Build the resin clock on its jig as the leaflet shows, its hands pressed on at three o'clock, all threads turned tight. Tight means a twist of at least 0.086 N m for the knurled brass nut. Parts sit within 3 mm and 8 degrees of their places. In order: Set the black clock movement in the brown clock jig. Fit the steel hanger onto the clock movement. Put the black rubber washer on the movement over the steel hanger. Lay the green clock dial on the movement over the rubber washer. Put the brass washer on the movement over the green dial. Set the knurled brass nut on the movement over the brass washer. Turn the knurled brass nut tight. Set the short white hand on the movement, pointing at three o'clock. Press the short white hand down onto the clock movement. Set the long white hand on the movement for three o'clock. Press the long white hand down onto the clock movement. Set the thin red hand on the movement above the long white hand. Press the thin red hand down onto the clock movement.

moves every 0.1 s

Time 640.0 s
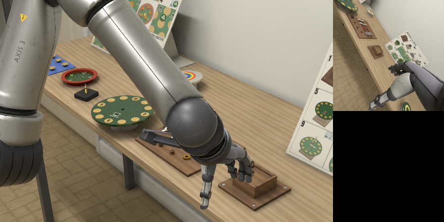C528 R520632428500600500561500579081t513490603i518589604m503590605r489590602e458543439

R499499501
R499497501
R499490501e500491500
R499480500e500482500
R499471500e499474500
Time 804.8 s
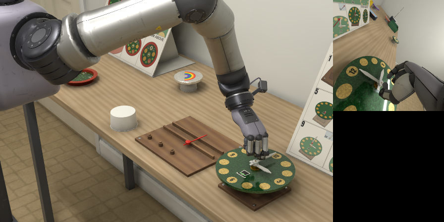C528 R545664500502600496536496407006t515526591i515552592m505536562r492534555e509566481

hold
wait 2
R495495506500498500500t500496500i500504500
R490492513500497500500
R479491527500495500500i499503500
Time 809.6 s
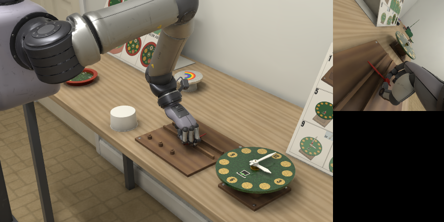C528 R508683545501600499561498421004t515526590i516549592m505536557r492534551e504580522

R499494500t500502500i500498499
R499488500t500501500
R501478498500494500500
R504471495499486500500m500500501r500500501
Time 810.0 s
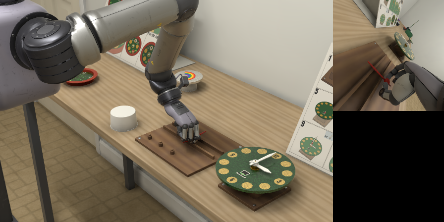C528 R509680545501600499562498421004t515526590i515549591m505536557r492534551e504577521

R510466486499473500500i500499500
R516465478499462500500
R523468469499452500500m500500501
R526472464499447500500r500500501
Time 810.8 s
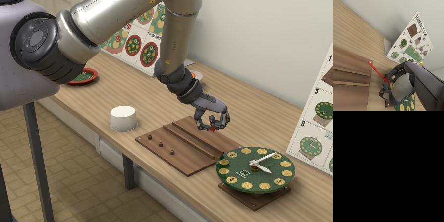C528 R525662526503600499599497512005t515526591i515549592m505536559r492534553e503553488

R529493460499443499500
R529495459499443498500
R528499459499443498500
R527502459499444498500
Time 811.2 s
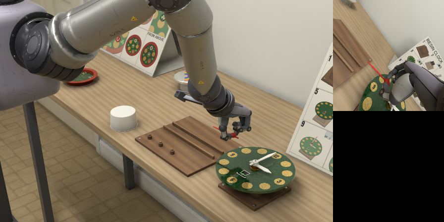C528 R536660514504600502571495570005t515525591i515549592m505536559r492534553e499556459

R524506463498448499500
R520508468498453499500
R514509476499461500500e497549474
R510509484500469500500
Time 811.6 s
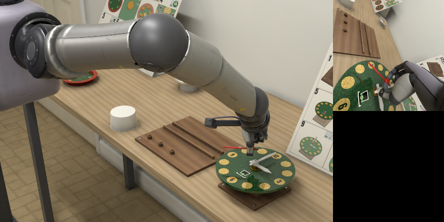C528 R545662503505600503523496597005t515525591i515549592m505536559r492534553e495574441

R505510491500480500500
R502510496
R500508499
hold
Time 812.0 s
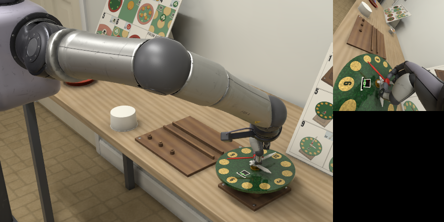C528 R546666500504600504505496600005t515525591i515549592m505536559r492534553e496581440

hold
R499499501
hold
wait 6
R499500501500499501500
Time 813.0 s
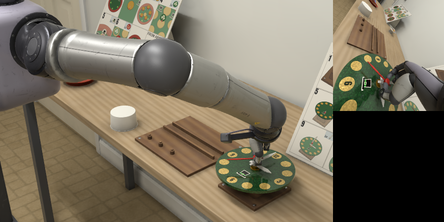C528 R546666500504600504505496600005t515525591i515549592m505536559r492534553e497581440

R499500501500498502500
R499501501500498502500
R499502501500498502500
R498503501
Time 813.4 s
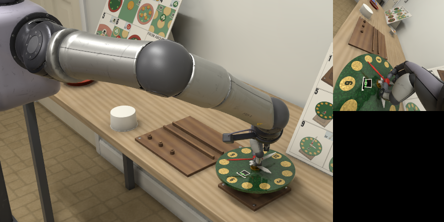C528 R546667501501600504503496600005t515525591i515549592m505536559r492534553e497582440

R499503501
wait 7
Rt500501500
Rt500499500i500499500
Rt500498500i500502500
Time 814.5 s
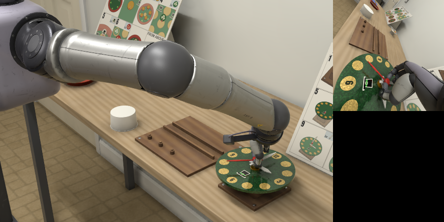C528 R546668501501600504503496600006t515525591i515549592m505536559r492534553e498583441

Rt500497500i500503500
Rt500496500i500504500
Rt500499500i499505500m500500501r500500501
Rt500501500m500500502r500500502
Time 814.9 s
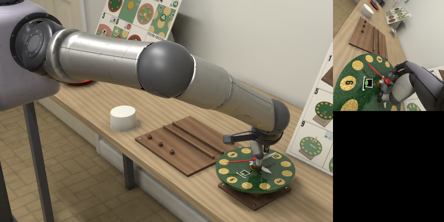C528 R546668501501600504503496600011t515522591i515554592m505536559r492534553e498583441

Rm500500503
R499497501r500500502
R499492501
R499490500
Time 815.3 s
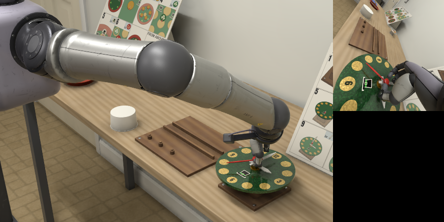C528 R546666501501600504503496600010t515523591i514556592m505536562r492534555e498582441

R500492499i500499499
R499495499500499501500
hold
hold
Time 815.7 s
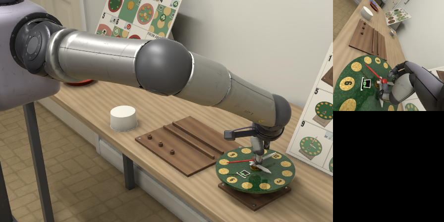C528 R546665500500600504502496600010t515523591i514555591m505536562r492534555e497582440

R500499500
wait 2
Rt500504500i500496500
Rt500505500i501495500
hold
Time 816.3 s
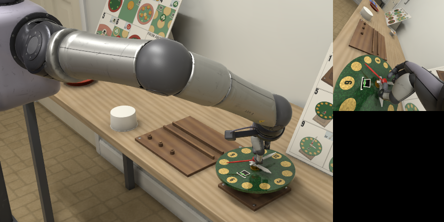C528 R546665500500600504502496600006t515526591i515552592m505536562r492534555e497582440

Ri501495500
hold
Rt500501500
Rt500503500
Rt500499500
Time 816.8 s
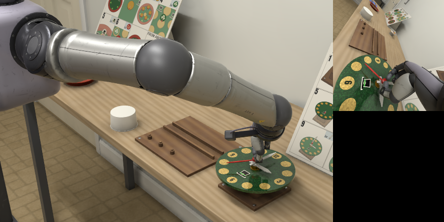C528 R546665500500600504502496600000t515530591i516548592m505536562r492534555e497582440

Rt500503498i500496498r500500499
Rt500502500i499500500r500499500
Rt500504499i500497499r500500499
R499501501t500501501i500502501r500500501
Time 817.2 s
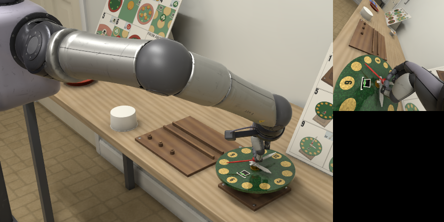C528 R546665500500600504502496600000t515532590i516546591m505536562r492534555e497582440

R499502501
hold
R499501500
R499501500
hold
Rt500499500
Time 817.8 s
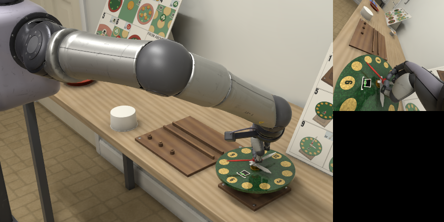C528 R546666500500600504502496600000t515532590i516548591m505536562r492534556e497582441

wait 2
R499503501
R499505500t500499501
R499508500t500498501i499500501
R499510500i499500501
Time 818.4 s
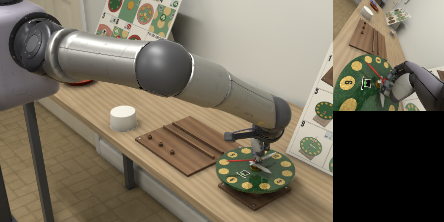C528 R546666500500600504502496600000t514531589i516547591m505536562r492534556e498582441

R499512500t500502500i500498500m500500499r500500499
R499512499t501503500i501497499m500500498r500500497
Rm500500497
R499509499i500497500m500500498
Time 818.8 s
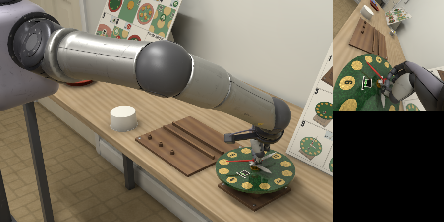C528 R546667501501600505502495600000t515532588i516547589m505536560r492534553e498583441

R499505499t500501501i499499501
R499501499t500497502i499502502m500500502r500500501
R499499499t500495503i499505503r500500502
R499497500t500494503
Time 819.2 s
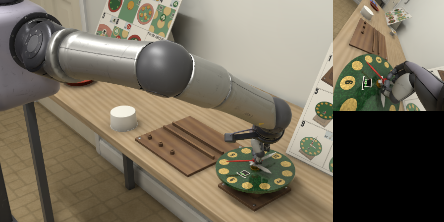C528 R546666500500600504502496600000t515531588i515549591m505536561r492534554e498583441

R499493500t500494503i499505502m500500502
R499490501t500495502i499504501
Rt500498501i500501500
R499494501t500501500i500499500
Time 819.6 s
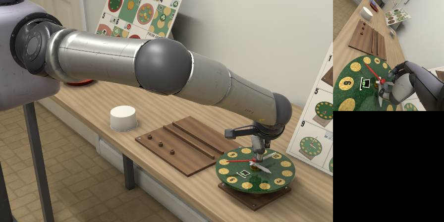C528 R546664500500600504502496600007t515525591i515553592m505536563r492534555e497581440

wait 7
R499500501
hold
hold
R499499501
hold
hold
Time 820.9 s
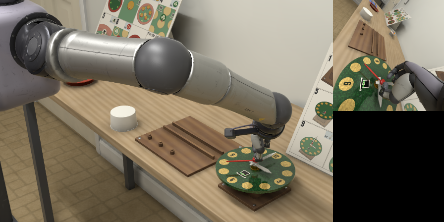C528 R546664500500600504502496600005t515527591i515552592m505536563r492534555e497581440

R499495501
R499491501t500495500i500504500
R498483501t499487500i499512500
R497477500t498481503i498520503
